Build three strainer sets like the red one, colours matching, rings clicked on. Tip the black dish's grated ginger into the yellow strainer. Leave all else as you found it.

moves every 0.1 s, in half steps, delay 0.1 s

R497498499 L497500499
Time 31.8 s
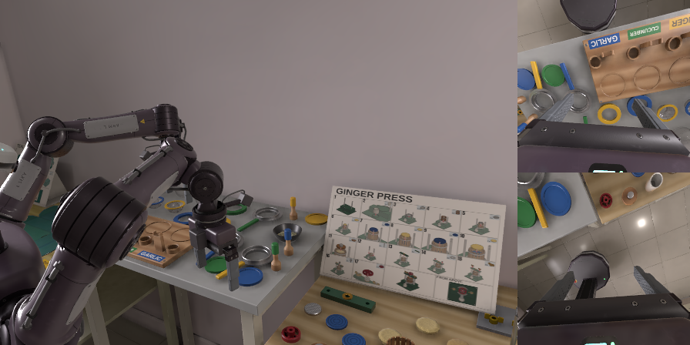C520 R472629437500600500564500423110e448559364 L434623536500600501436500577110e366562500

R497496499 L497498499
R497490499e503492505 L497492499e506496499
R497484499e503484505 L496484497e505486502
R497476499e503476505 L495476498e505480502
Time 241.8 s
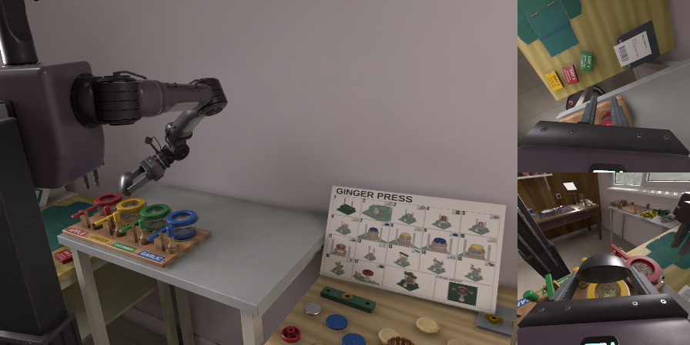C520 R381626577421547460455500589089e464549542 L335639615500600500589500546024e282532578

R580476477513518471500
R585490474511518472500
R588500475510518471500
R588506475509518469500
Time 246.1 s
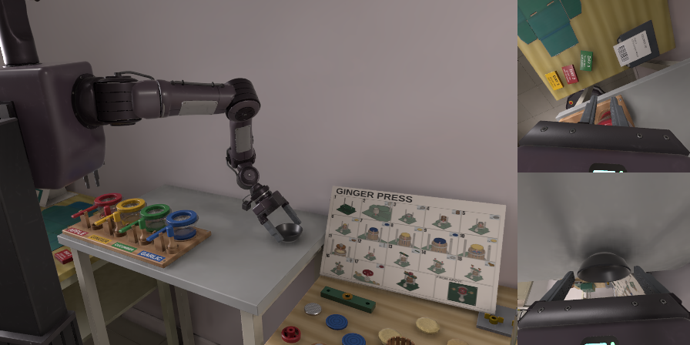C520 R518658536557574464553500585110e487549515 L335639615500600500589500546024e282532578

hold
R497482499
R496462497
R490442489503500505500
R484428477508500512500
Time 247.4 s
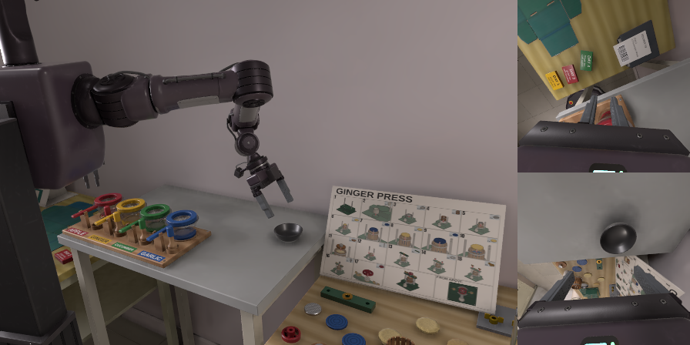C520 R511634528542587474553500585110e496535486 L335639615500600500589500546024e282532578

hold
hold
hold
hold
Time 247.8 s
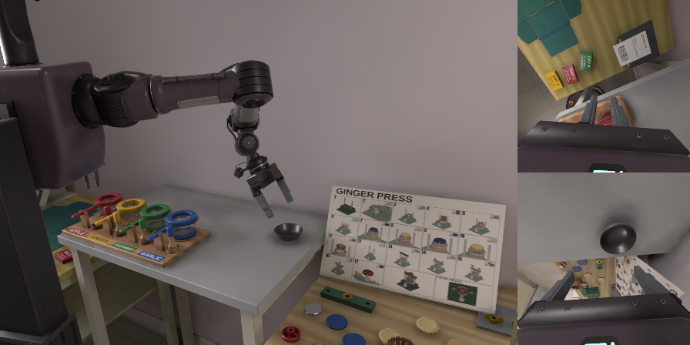C520 R511634528542587474553500585110e496535485 L335639615500600500589500546024e282532578

hold
hold
hold
hold
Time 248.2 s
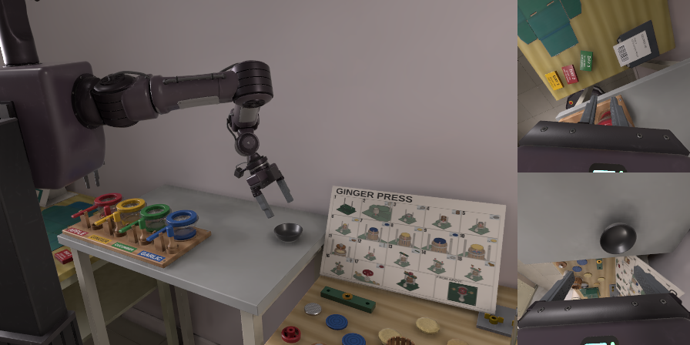C520 R511634528542587474553500585110e496535486 L335639615500600500589500546024e282532578

hold
hold
hold
hold
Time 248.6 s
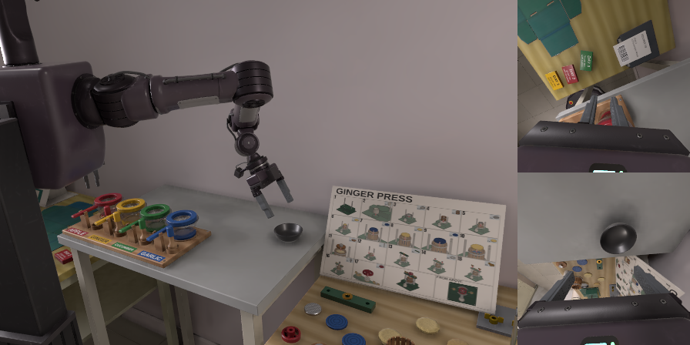C520 R511634528542587474553500585110e496535486 L335639615500600500589500546024e282532578

done
